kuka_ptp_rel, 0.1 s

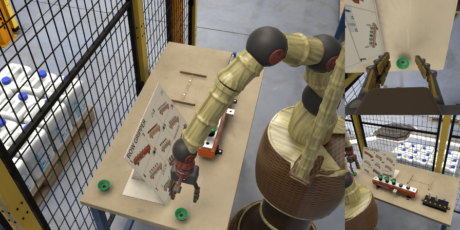R joints -60 17 40 93 -1 30 131, 299 452 918, 1 -1 -100, -94 -34 -1, 71. Torso joints 303. Base. Camera -142 1054 2136, 44 -54 -72, -79 -61 -2

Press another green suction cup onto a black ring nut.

PTP_REL {A1 -0.73, A2 1.19, A3 -0.17, A4 -1.17, A5 0.01, A6 0.13, A7 0.72}
